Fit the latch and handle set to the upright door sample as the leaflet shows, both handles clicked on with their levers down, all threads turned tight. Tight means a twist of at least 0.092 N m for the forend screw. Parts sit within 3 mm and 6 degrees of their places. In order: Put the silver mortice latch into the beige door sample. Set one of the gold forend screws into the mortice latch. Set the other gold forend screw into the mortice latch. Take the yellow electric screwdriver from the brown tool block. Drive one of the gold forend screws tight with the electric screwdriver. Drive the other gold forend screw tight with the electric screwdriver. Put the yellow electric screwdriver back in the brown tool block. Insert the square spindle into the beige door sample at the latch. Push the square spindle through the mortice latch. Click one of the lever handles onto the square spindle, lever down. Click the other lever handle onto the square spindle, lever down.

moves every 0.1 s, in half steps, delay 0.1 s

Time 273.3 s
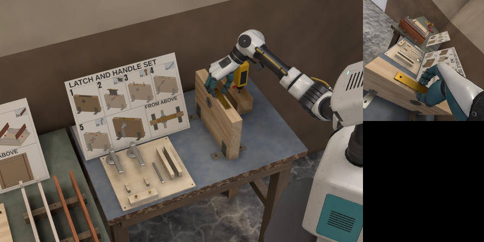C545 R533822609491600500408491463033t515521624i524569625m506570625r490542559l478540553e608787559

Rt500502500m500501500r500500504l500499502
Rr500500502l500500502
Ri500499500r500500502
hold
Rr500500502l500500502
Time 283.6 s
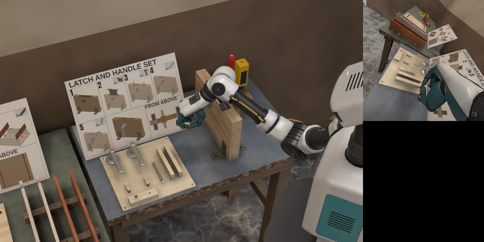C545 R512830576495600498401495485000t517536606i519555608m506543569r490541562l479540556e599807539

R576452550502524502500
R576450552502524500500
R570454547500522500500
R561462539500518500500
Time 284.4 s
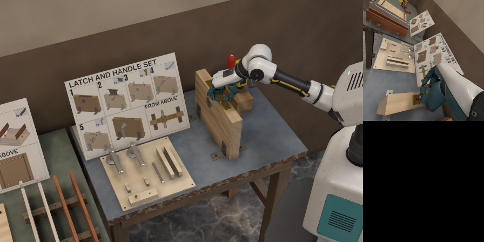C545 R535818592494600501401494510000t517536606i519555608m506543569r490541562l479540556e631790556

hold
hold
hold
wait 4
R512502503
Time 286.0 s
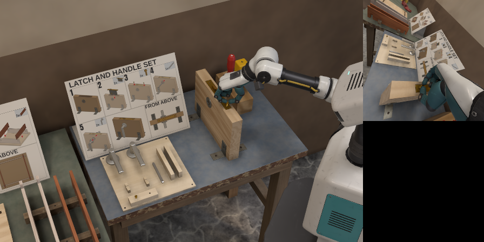C545 R540823594494600501401494509000t517536606i519555608m506543569r490541562l479540556e639784558

R500498498
R500500498
R500502498
R500504498
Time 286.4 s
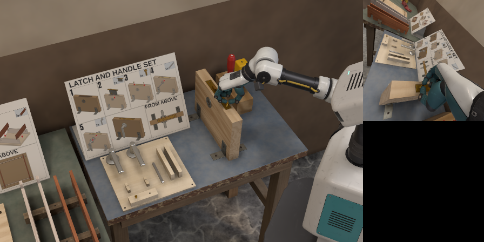C545 R540823595494600501401494509000t517536606i519555608m506543569r490541562l479540556e639784557

R500504498
R500504498
R498504498
R498504498
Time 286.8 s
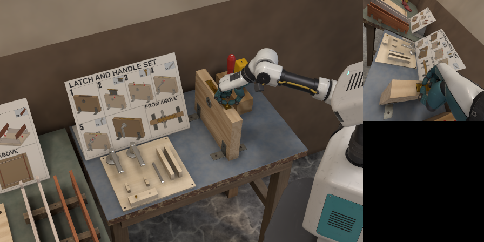C545 R540825595494600501401494509000t517536606i519555608m506543569r490541562l479540556e638786557

R500496498i501497499
hold
hold
hold
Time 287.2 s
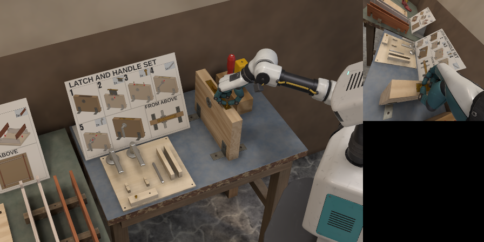C545 R540825595494600501401494509000t517536606i519555608m506543569r490541562l479540556e638786557

hold
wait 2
Ri499502500m500500501r500500501l500500501
Rt500497501i499506501m500500503r500500502l500500502
Rt500494501i499509501m500500502l500499502
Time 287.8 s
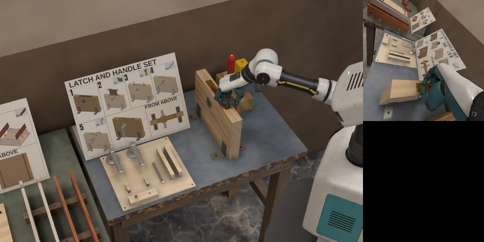C545 R540825595494600501401494509000t517537606i519556608m507543570r490541563l479540557e638785557

Ri499507500m500500502r500500502l500499502
Rt500497500m500500502r500500502
Rm500500503l500500502
Rr500500502
hold
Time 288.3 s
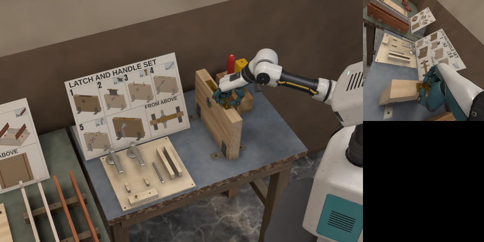C545 R540825595494600501401494509006t517531607i518563608m507543574r490541566l478539560e638785557

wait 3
R498498496
hold
hold
R500476498
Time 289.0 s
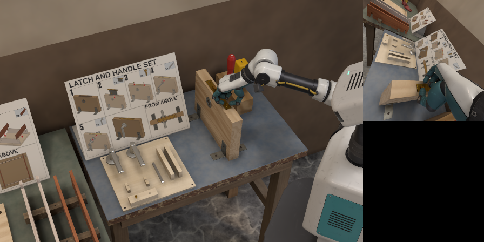C545 R540825595494600501401494509007t517531607i518563608m507543574r490541566l478539560e638786557

R496458496
R477458484500496500500
R451472466500492500500
R428492451500488500500
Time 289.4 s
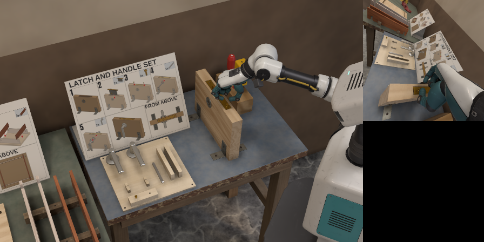C545 R537818593494600501400494507007t517531607i518563608m507543574r490541566l478539560e632789556

R415506442500484498500
R413512440500484498500
R415512440502484500500
R415512440502484500500
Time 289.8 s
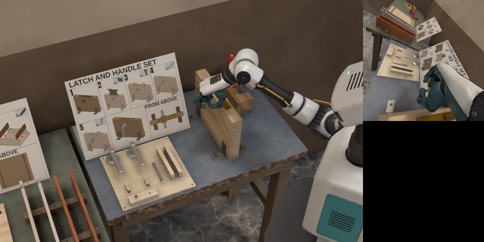C545 R519820581494600499400494496007t517531607i518563608m507543574r490541566l478539560e605805543

R417512438500484498500
R415512438500482498500
R417512440500482500500
R415512438500484500500
